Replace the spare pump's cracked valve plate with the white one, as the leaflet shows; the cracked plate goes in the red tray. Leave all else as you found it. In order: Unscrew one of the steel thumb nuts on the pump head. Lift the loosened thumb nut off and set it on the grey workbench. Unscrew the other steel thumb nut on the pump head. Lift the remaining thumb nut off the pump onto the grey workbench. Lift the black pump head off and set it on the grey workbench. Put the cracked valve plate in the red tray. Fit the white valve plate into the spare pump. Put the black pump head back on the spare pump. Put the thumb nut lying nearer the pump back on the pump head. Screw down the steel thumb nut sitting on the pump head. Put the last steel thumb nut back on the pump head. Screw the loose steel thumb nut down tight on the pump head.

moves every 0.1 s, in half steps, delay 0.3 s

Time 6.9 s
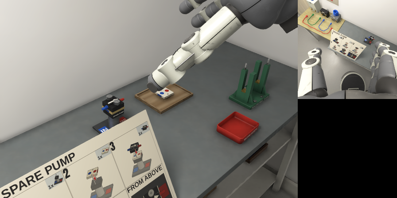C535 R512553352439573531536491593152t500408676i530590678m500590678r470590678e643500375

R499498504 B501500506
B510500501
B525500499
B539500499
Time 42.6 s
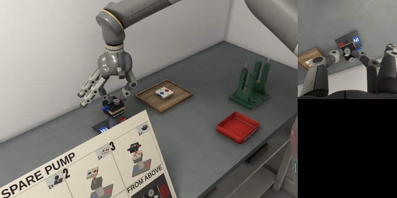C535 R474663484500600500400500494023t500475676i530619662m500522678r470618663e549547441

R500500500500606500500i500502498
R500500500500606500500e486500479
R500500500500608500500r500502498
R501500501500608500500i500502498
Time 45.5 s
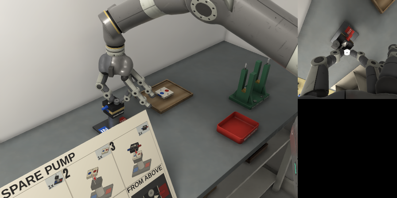C535 R474665484500600500600500491015t500479676i530618663m500517677r470613667e533552418

R500500500500392500500t500505498i500492505m500496499r500505496
R500500500500392500500i500493504r500507495
R501500501500392500500
R501500501500392500500t500504499i500499501r500508495
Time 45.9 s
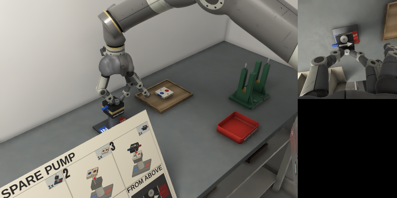C535 R474665484500600500576500565014t500479676i530608669m500517677r470606672e538549425

R500502500500394500500
R499502501500392500500
R500502500500392500500
R500502500500392500500
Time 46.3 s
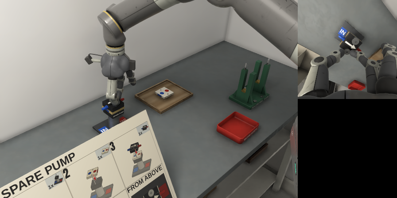C535 R474665484500600500502500600014t500480675i530605671m500517677r470612668e542547431

R499502499500392500500
R499502499500394500500
R500502500501394499500
R499502499501392499500
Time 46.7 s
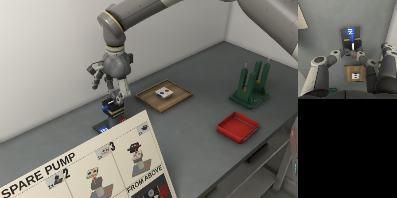C535 R474665484500600500427500568014t500480675i530605671m500517677r470614666e546547436

R501502499499392499500
R501502499499392499500
R500502497500394500500
R500502497500396500500
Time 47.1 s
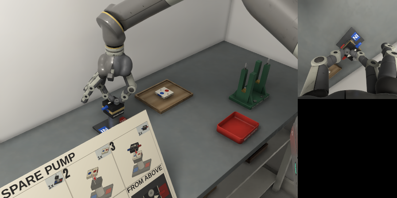C535 R474665484500600500400500492014t500480675i530605671m500517677r470614666e550548442

R501502499500398500500
R501502499500398500500e517510526
R501502499500398500500
R501502499500398500500
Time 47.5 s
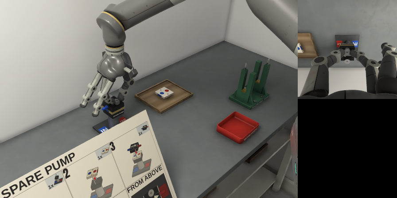C535 R474665484500600500437500422014t500480675i530605671m500517677r470614666e553549446

R501502499501414499500
R501502499500456500500
R501502499499490499500
R501502499499500499500
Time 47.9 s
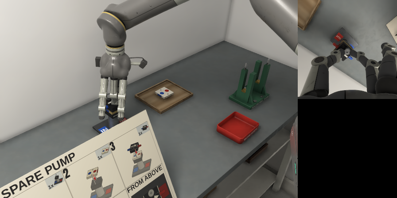C535 R474665484500600501507501400014t500480676i530605671m500517677r470614666e556551451

hold
hold
Rt500502499m500496499
R501500499500508500500t500501500m500499500
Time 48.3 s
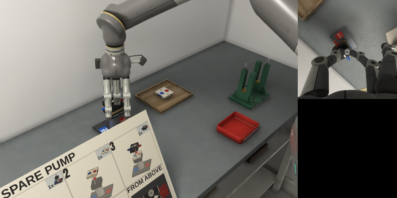C535 R474665484500600500512500401013t500480676i530605671m500517677r470614666e557551451

R501496499500540500500t500499500m500501500
R500496500500576500500t500498500m500503500
R500494500500592500500t500496500m500504500
R497494500500594500500t500497500
R499496501500594500500i500507495m500503500r500504497
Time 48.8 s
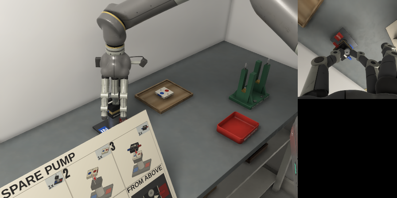C535 R475664484500600500481500402016t500479676i530605671m500518677r470614666e556550449

R499498501500592500500t500498500i500513491r500507494
R499500501500592500500i500515489r500508493
R500504500500594500500i500512491m500501501r500505496
R500508500500594500500i500508494r500503497e490500488
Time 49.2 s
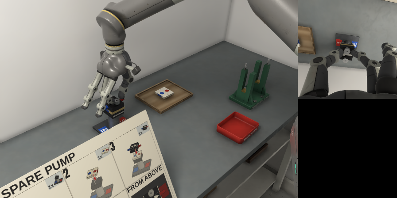C535 R474663484500600500421500439022t500476676i530611667m500522677r470617664e552548445

R500508500500586500500r500505496
R500506500500552500500i500502498r500505496
Rr500508493
R500500500500502500500r500505496
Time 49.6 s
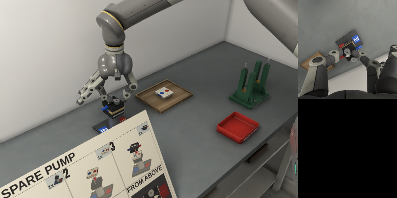C535 R474665484500600500400500505025t500475676i530624658m500523678r470618663e550548442

hold
hold
Rt500504500m500495500
Rt500505500m500494500
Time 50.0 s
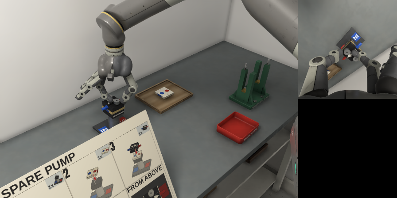C535 R474665484501600500401501513025t500475676i530624657m500523678r470625657e549548441

Rt500505500m500494500
Rt500505500m500499500
Rt500502499i500500501m500495498r500499501
Rt500505498i500495504m500491496r500496504
R500500500500494500500t500506497i500493506m500488495r500493506
R500500500500460500500i500490509r500492507
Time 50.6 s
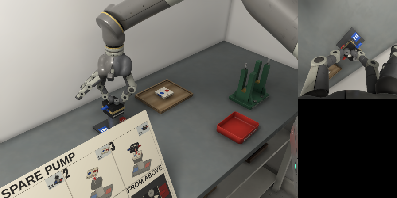C535 R474665484501600500401501512018t500479676i530625657m500519679r470625657e549548441

R500498500500424500500i500493505m500489496r500490508
R500498500500408500500t500506498i500495504r500493505
R501500499500406500500i500494504r500494504
R501500499500408500500i500493504m500490497r500496503
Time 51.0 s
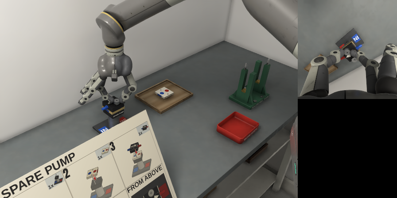C535 R474665484500600500402500482015t500479675i530613667m500518678r470615665e550548443

R501500499500408500500i500495503r500495503
R501500499500406500500i500495503
R501502499500406500500i500495503r500498501
R501502499500406500500t500506498r500497501
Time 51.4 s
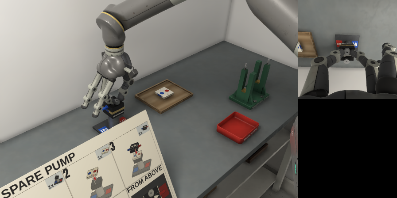C535 R474665484500600500438500421014t500479675i530606671m500517678r470609670e553549447

R503500500500414500500r500496502
R500500500500448500500
R500502500500482500500i500499500r500495503
hold
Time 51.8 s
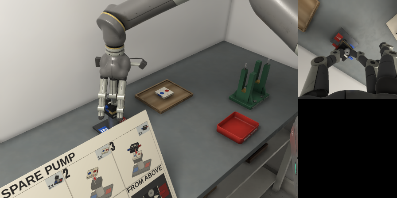C535 R474665483500600500504500400014t500479675i530601674m500517678r470603672e556551451

Ri500498500
Rt500505499i500498501m500493498r500499500
R500498500t500502499i500500501m500498499r500501499
R500498500500508500500t500499500i500501500m500501500r500502499
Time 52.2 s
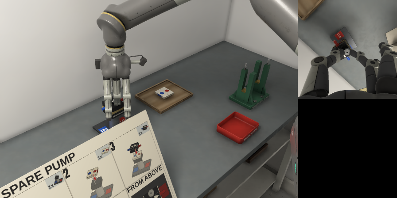C535 R474665484500600500512500401014t500479675i530599674m500517678r470599675e556551451

R500498500500540500500t500498500m500502500
R500500500500574500500t500496500m500503500
R500498500500590500500m500503500
R499494499500594500500
R499494501500594500500t500499500i500509495m500503500r500508495e492494488
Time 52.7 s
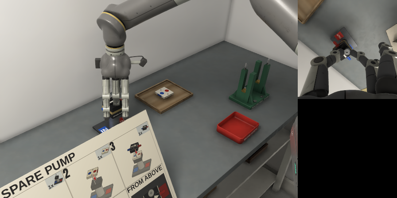C535 R474665484500600500491500400018t500477676i530599675m500519678r470600674e555550449

R500498500500592500500i500515491r500514491
R501504501500592500500i500515490r500515490
R499506499499592501500i500512491r500515489
R500506500499592501500i500510492r500511491
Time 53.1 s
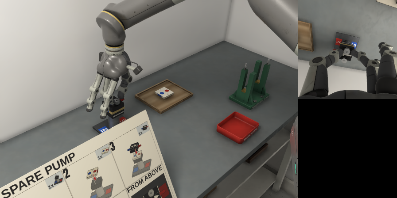C535 R474664484500600500427500432024t500475676i530604672m500522678r470604672e553548446

R500506503500584500500i500509493r500508493
R500504503500552500500i500506495
R499502499i500503497r500503498
R501500499500502500500i500501499
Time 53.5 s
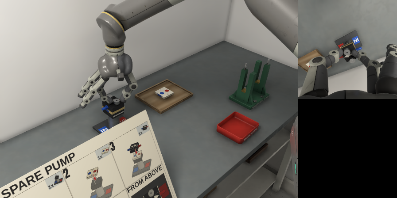C535 R474665484500600500400500496025t500475676i530620661m500523678r470621660e550548442

Ri500503497
hold
Rt500504500i500503497m500495500
R500500500t500505500
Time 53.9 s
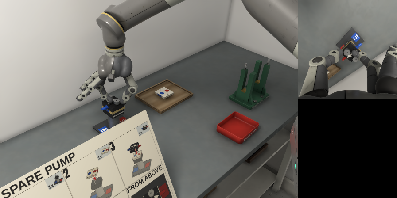C535 R474666484500600500401500511025t500475676i530622660m500523678r470625656e549548441

Rm500495500
Rt500500501m500499500
Rt500502499i500502498m500495498r500499501
Rt500504498i500498502m500492497r500494505
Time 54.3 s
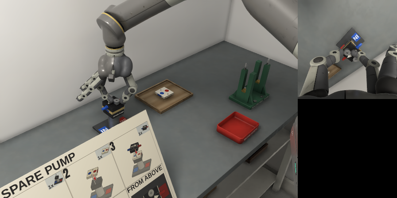C535 R474666484500600500401500511019t500477676i530621660m500520679r470625657e549548441

R500500500500492500500t500505498i500495504r500491507
R500500500500456500500t500505498i500494505m500492497r500492507
R499500499500416500500i500494505r500492506
R500500500500398500500i500495504m500493498r500492506
R500500500500396500500
R501500499500398500500r500494504
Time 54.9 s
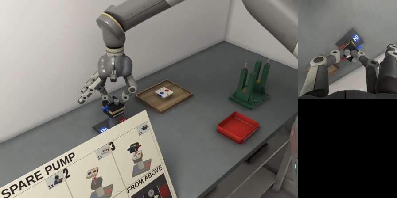C535 R474666484500600500401500487016t500478676i530616665m500518678r470617664e551549443

R501500499500398500500
R501500499500396500500
R501500499500396500500t500505499i500499501r500498501
R500498500500410500500
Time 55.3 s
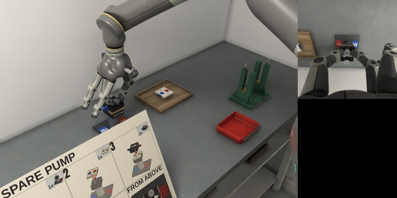C535 R474666484500600500441500420016t500478675i530612668m500518678r470608670e554550448

R500494500500450500500r500498501
R500484500r500497501
R501470499
R500462500t500505498r500497501
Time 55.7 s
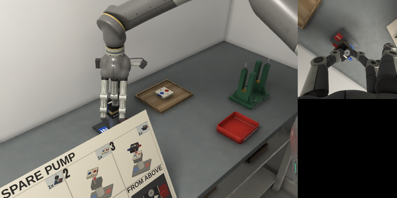C535 R474665484500600500507500400016t500478676i530611668m500518678r470606671e556551451

R500466500r500497502
R500476500
R500488500
R500496500
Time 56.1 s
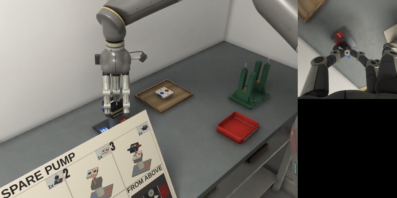C535 R474659483500600500509500400016t500478676i530611669m500518678r470602673e558548450

hold
hold
R504498498500516500500
R508496500500536500500
R515492498500562500500
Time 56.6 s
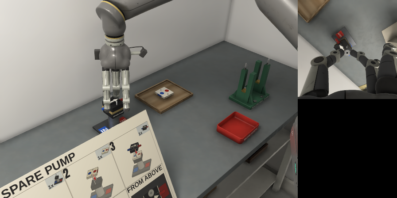C535 R474657483500600500508500400016t500479676i530611669m500518678r470600674e558547449

R521488495500584500500e509474487
R524484495500596500500e511472483
R524486495500600500500
R524486495500602500500
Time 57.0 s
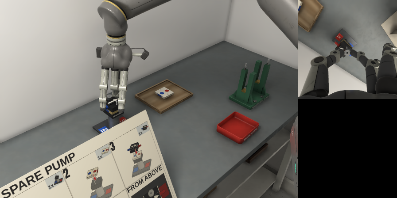C535 R477655483500600500473500404016t500479676i530611669m500518678r470600674e559543447

R524486495500604500500
R525486496499606499500
R524486495499606499500
R524486495500606500500
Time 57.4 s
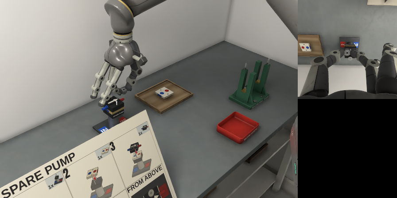C535 R482652482500600500413500451016t500479676i530611668m500518678r470600674e560536441

R527486495500606500500
R527486495500606500500
R524488495500606500500
R524502495500606500500
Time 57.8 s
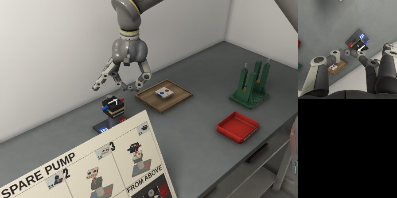C535 R488649481500600500405500530016t500479676i530611668m500518678r470600674e560531434

R524522495499606499500
R524550495499604499500
R524574495500602500500e473516494
R525588496500602500500e467524497
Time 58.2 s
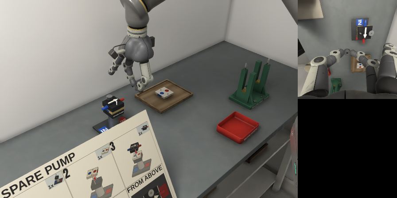C535 R493649480500600500458500591016t500479676i530611668m500518678r470600674e559528427

R525592496501604501500e460532493
R524596495503604500500e456540492
R524594495501600499500e454546493
R521590495500584500500
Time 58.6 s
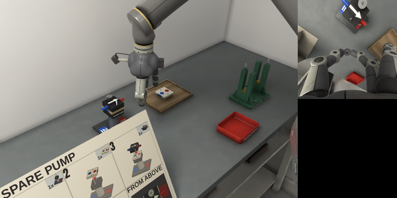C535 R499665479500600499536501593016t500479676i530611668m500518678r470600674e551534426

R514582497501560501500
R508566500501534501500
R501548499501512501500
R500528500
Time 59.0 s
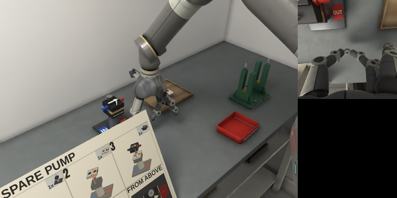C535 R503686478501600499587500549016t500479676i530611668m500518678r470600674e542545426

R500514500
hold
R501502499
hold
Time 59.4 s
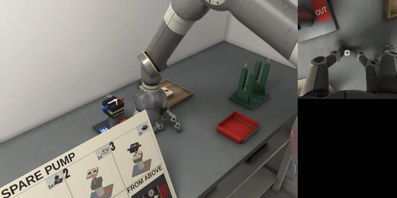C535 R504696478500600500592500539016t500479676i530611668m500518678r470600674e539549428

hold
R500500500t500504499m500494498
R500498500500502500500t500502499m500498499
R500496500t500499500m500501500
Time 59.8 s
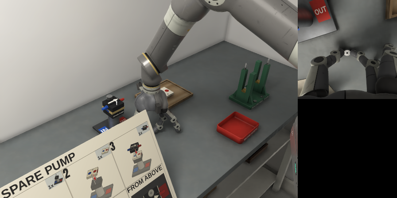C535 R504696478500600500592500540016t500479676i530611668m500518678r470600674e539549428

R499494499t500498500m500502500
R500488500t500497500m500503500
R500478500t500496500m500504500
R494458497500506500500i500504497m500504500r500507496
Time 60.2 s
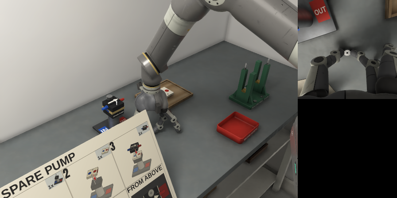C535 R504696478500600500592500539019t500478676i530611668m500520678r470600674e539549427

R486440495500514500500i500508493r500515490
R474422490500526500500i500508494r500516490
R465412484500536500500i500510492r500516489
R458406483500540500500i500507494r500511491
